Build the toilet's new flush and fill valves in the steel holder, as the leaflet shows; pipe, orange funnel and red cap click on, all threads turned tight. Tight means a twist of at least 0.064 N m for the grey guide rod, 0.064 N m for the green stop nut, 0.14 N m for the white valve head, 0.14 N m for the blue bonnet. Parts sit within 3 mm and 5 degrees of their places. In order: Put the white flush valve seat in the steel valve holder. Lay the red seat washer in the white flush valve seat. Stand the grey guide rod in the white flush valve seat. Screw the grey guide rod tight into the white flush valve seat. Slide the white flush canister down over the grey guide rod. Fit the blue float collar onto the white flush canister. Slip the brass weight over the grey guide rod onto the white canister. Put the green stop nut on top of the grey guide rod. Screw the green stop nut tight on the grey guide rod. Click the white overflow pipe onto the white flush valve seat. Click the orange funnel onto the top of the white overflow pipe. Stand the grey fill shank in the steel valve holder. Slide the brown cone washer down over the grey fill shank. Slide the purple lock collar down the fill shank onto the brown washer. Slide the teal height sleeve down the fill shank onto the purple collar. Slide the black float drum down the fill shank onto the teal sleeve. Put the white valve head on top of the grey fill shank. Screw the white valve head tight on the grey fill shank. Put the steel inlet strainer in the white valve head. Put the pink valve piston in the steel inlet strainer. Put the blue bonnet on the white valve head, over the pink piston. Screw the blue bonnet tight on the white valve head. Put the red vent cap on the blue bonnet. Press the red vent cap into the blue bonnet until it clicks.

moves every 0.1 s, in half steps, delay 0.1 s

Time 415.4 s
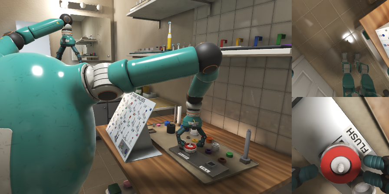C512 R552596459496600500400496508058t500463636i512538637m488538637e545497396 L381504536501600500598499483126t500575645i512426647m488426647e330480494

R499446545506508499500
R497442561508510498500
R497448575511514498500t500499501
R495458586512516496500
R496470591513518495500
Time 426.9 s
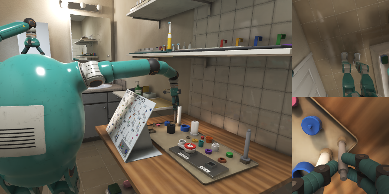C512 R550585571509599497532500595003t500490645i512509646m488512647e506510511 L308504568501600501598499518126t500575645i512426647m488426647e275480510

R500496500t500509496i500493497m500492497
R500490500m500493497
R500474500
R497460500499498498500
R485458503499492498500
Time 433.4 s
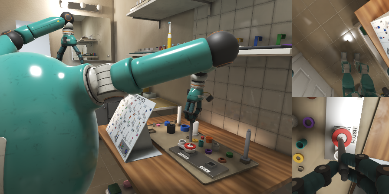C512 R553566457493599508425500434002t500491645i512509646m488511646e549492379 L387504524501600500598499482126t500575645i512426647m488426647e336480482

L500500500
hold
R499500502
hold
Ri500494498m500492497
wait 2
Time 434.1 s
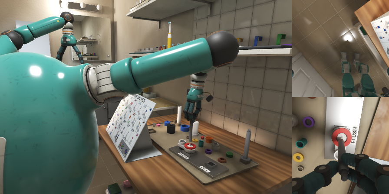C512 R553566458493599508425500434002t500491645i512509646m488511646e549492380 L387504524501600500598499482126t500575645i512426647m488426647e336480482

R500506500
R501510498499500502500
R501514496
R501516496
R501516498
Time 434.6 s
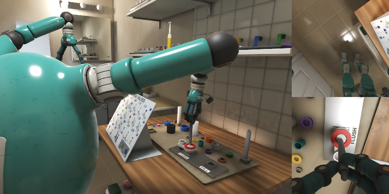C512 R553570457492599507425499434002t500491645i512509646m488511646e549493380 L387504524501600500598499482126t500575645i512426647m488426647e336480482

R500512500
hold
hold
hold
R500500500499524502500
R501500498497552505500
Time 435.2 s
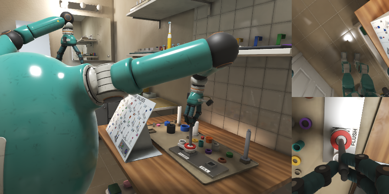C512 R553571457492599507423499436002t500491645i512509646m488511646e549493380 L387504524501600500598499482126t500575645i512426647m488426647e336480482

R499500497496580507500
R499500497493600507500
R499500497491608506500t500508497m500493497
R499500497493610507500
R497500498492610509500
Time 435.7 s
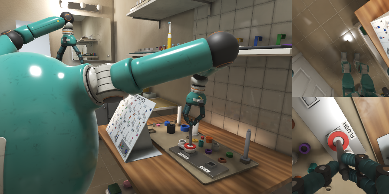C512 R553571456492599507402491515002t500491645i512509646m488511646e549492379 L387504524501600500598499482126t500575645i512426647m488426647e336480482

R497500498492610509500t500507497
R497500498493610507500i500494498
R496500499493610507500
R497500501492610509500
R496500502492610509500
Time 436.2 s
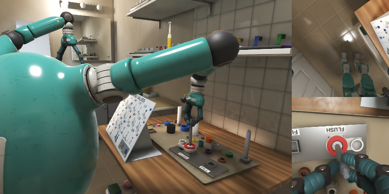C512 R552571456492599508475491596002t500491645i512509647m488511646e549492379 L387504524501600500598499482126t500575645i512426647m488426647e336480482

R496500502492610509500
R496500502492610509500
R498500503493610507500
R498500503491610506500
R498500503492610509500
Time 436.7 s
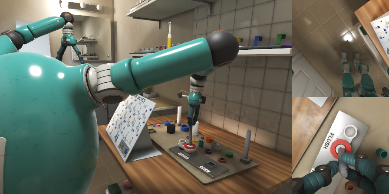C512 R551571456492599508563499577002t500491645i512509647m488510645e549492380 L387504524501600500598499482126t500575645i512426647m488426647e336480482

R499500504492610509500
R501500503493610507500
R501500503493610507500
R502500504493612507500
R502500504492610509500
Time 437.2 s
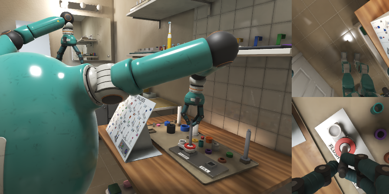C512 R551571457492599508598510484002t500490645i512509647m488510645e549492380 L387504524501600500598499482126t500575645i512426647m488426647e336480482

R503500502492610509500
R503500502493610507500m500495498
R502500501493610507500
R503500499493602507500
R503500499495564504500
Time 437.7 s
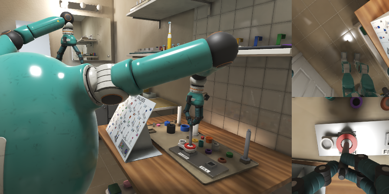C512 R552571458491599508535510407002t500490645i512508647m488510645e549493381 L387504524501600500598499482126t500575645i512426647m488426647e336480482

hold
R500500500500504500500
hold
hold
R500500500500496500500t500506498i500496499m500496499
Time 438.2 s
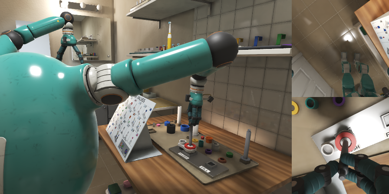C512 R552571458492599508517509402002t500490645i512508647m488510645e549493381 L387504524501600500598499482126t500575645i512426647m488426647e336480482

R500500500500494500500t500502499i500499499m500499499
R499500502500484500500t500499500i500501500m500501500
R497500501501468498500t500498500i500502500m500502500
R497500501503436495500t500497500i500503500m500503500
R498500499506406492500t500496500i500504500m500505500
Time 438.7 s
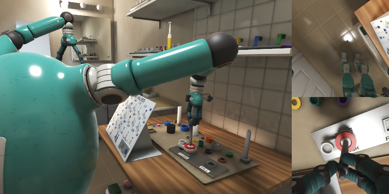C512 R552571458492599507544510411007t500488646i512511647m488512646e549493381 L387504524501600500598499482126t500575645i512426647m488426647e336480482

R496500499504394491500i500504500
R496500499501392491500
R497500498501392491500i500501500
R498500499501390491500t500498500i500501500m500499500
R499500497500390493500i500501500m500499500
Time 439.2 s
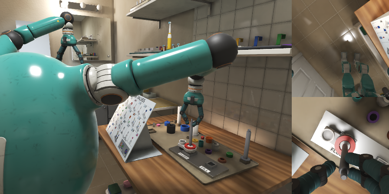C512 R551571457496600504600504492014t500485646i512515647m488516646e550493382 L387504524501600500598499482126t500575645i512426647m488426647e336480482

R498502496497390493500
R499500497497392493500
R499500497496390495500m500500501
R499500497497390498500
R501500498498390499500
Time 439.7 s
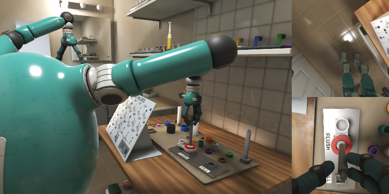C512 R551571456500600500566500575016t500483646i512515647m488516646e550494383 L387504524501600500598499482126t500575645i512426647m488426647e336480482

R504500498497390501500
R504500498497392501500
R503500499499392502500
R503500499499390502500
R503500499499390502500
